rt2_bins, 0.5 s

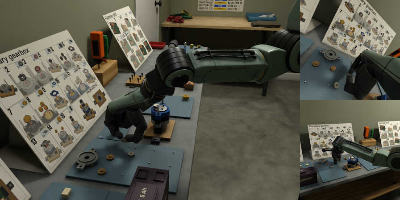R 689 13 24, 4 -4 -100, 71 -70 6, 2, tips 22 39 129, 25 68 131, 8 53 79, -13 50 70. Camera 753 659 437, -19 -89 -42, -98 21 0

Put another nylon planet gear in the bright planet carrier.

0 84 99 178 128 128 104 255 128 128 128 128 128 128 128 128 127 128 128 127
